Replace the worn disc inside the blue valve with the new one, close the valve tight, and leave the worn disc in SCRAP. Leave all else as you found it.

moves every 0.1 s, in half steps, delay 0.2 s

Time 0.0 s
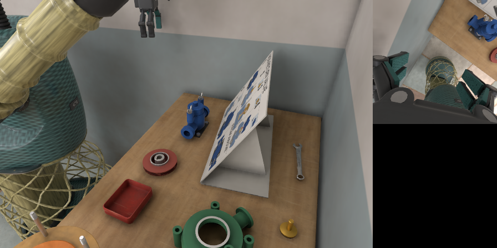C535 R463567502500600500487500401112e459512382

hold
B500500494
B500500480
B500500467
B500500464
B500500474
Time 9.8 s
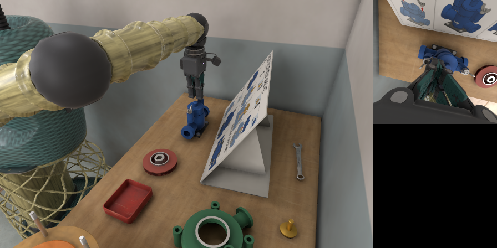C535 R505609450500600500458500409000e454538342

R532500533
R523500554
R517500555
R493500540
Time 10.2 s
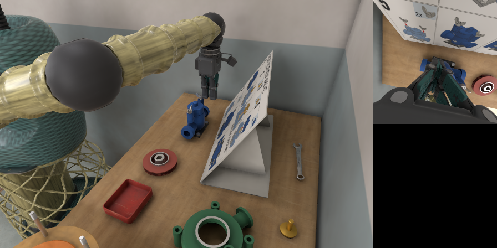C535 R516609451499600500458500409000e457541345

R467500524
R458498516
R466494510
R480482503
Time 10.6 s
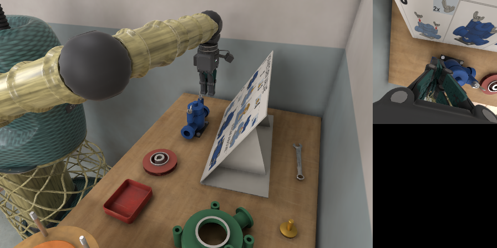C535 R513609458500600500458500409000e460540352

R487470493500500500534
R490474482
R488490475
R491500483
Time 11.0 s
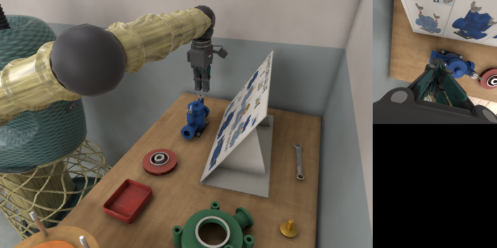C535 R509605458500600500458500409003e458537350

R497500494
hold
hold
hold
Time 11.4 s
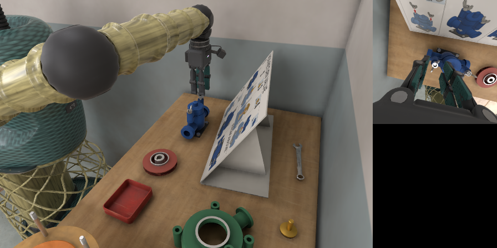C535 R508604455500600500458500409034e456536347

R499500499
hold
R500500500
hold
hold
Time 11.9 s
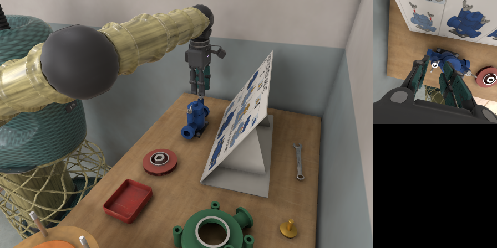C535 R508605455500600500458500409034e456536347

R500506500
R500514500500500500496
R500518500
R501516501
R499510501
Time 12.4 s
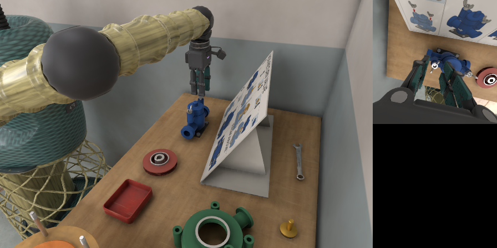C535 R508606455500600500458500409034e456537347

R499504501500500500470
hold
hold
hold
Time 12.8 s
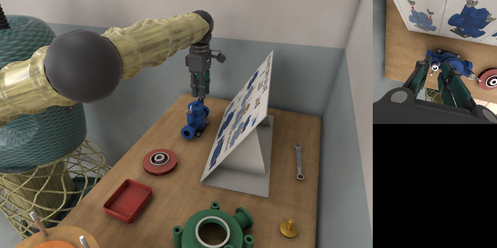C535 R508608455500600500458500409018e457538347

hold
hold
R500486500
R501474501
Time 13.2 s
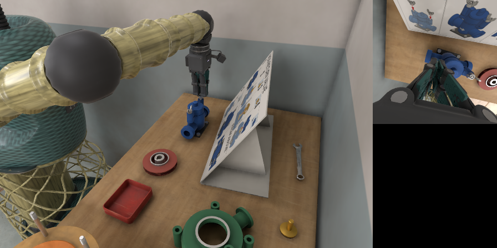C535 R508608455500600500458500409002e457538347

R508476518
R517486538
R529494563
R537502584
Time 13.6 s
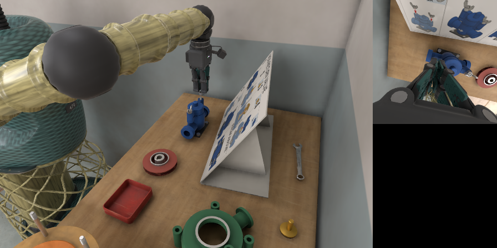C535 R508604456500600500458500409002e457537348

R537520587
R534542575
R526570552
R515592531
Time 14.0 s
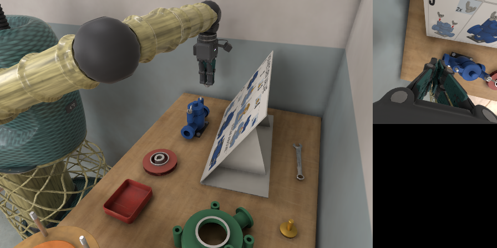C535 R516605472499600499458499409002e463538365

R506602514
R500596503
R499574499
R499548499
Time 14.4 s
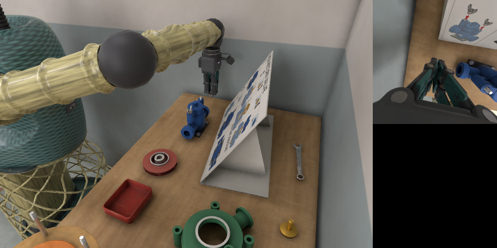C535 R519623480500600499458499409002e469547373

R499526501
R499512501
hold
hold
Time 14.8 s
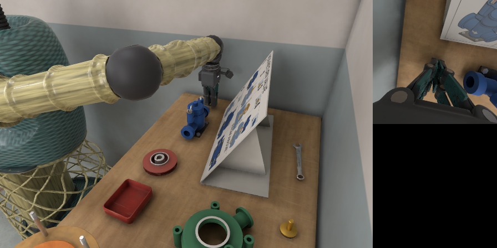C535 R519635480500600500458500409002e470553373

hold
hold
R500500500500500500520
hold
hold
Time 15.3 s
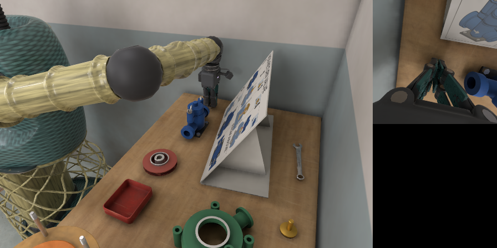C535 R519636480500600500458500409002e470553373

hold
R500498500
R500486500
R500466500
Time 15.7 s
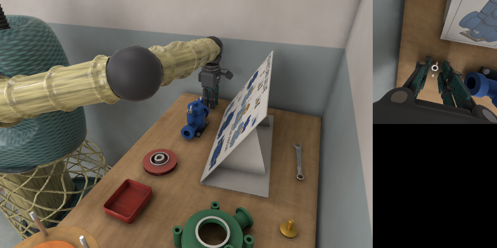C535 R519636480500600500458500409026e470553373

R500438500
R499414499500500500496
R497402492
R495404482500498500492
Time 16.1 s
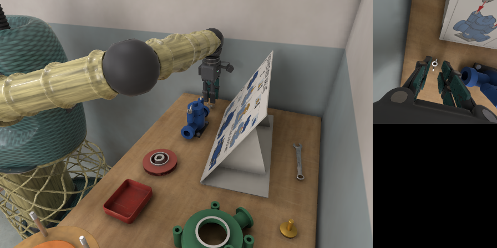C535 R519626480500600500458500409026e469550372

R490422455
R486444430500500503495
R484468409
R481486400500500500497
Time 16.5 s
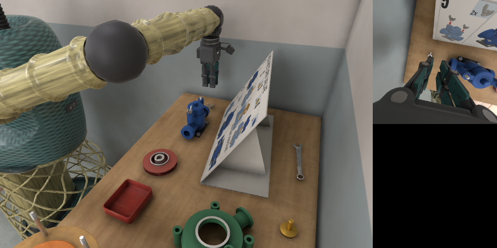C535 R518608473500600500458500409015e465540367

R480498396
R480500396
R481500400
R483498407499500501491
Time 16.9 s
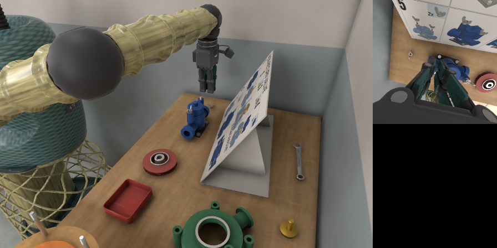C535 R514604452501600500458501409009e457538348

R486498430
R491498454
R495500479
hold
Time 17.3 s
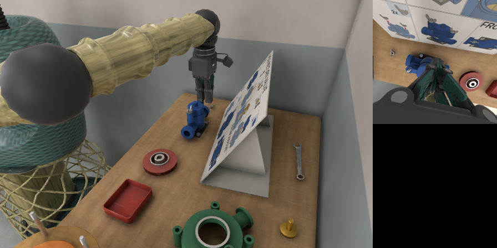C535 R510604434500600501458501409000e449538332

R500500500
hold
R500502500
R500516503
R502530504
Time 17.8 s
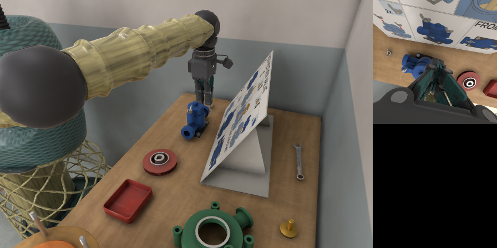C535 R510604432500600500458500409000e447538330

R501530501
R499522501
R480512509
R464504518
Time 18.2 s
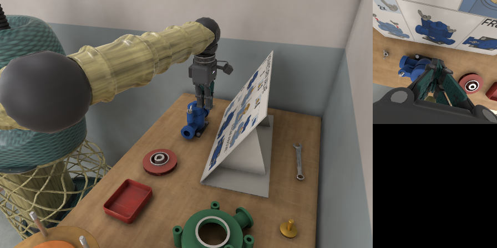C535 R510609433500600500458500409000e448540330

R454498523
R447498524
R436498530e497494500
R433498528
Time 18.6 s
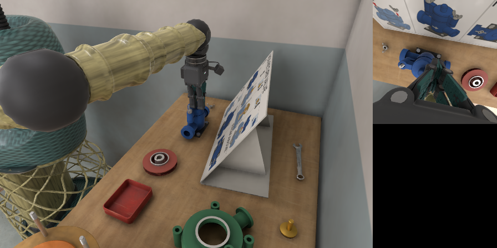C535 R503611436500600500458500409000e448540330

R448500500
R466498469
R474498451
R484500450
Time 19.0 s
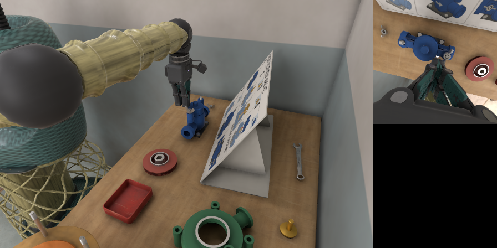C535 R490610439501600500458500409000e446538329

R520500455
R557500463
R577500465
R577500468
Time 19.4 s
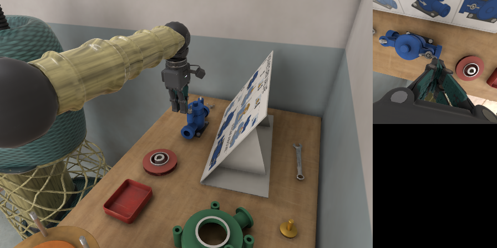C535 R491610429500600500458500409000e440539321

R554500498
R535498533
R524498553
R516498556
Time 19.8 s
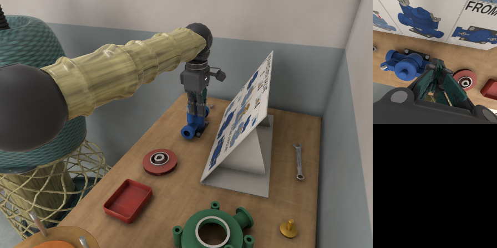C535 R504610425499600500458500409000e442541322

R482500546e518500525
R443500540
R422500536
R423498532
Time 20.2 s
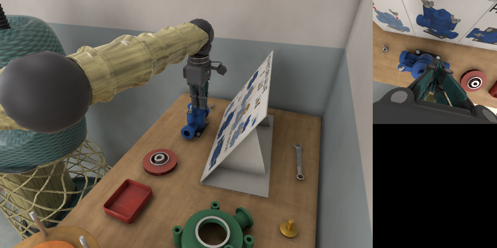C535 R504610435500600500458500409000e448540330

R445498500
R466498469
R476500450
R483500448
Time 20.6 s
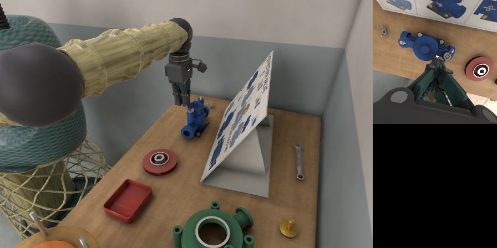C535 R490610439501600500458500409000e446538329

R518498457
R557500463
R578502464
R575500466
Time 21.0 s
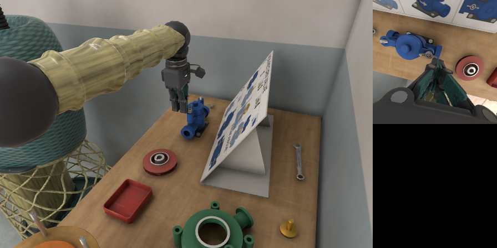C535 R491610429500600500458500409000e440539321

R554498498
R534498534
R523500554
R515500555
